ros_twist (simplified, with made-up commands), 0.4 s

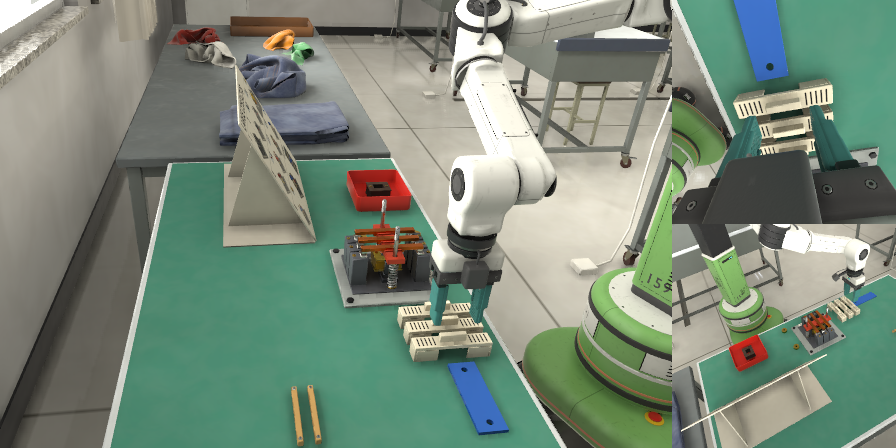R 865 119 82, 0 -1 -100, 93 -37 1, 54. Base. Camera 1410 636 639, -46 -74 -49, -86 50 4

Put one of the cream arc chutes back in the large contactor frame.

twist: {linear: {x: 0.002, y: 0.000, z: -0.073}, angular: {x: 0.00, y: 0.00, z: 0.00}}
gripper: {position: 0.054}
cmd_vel: {linear: {x: 0.000, y: 0.000}, angular: {z: 0.000}}
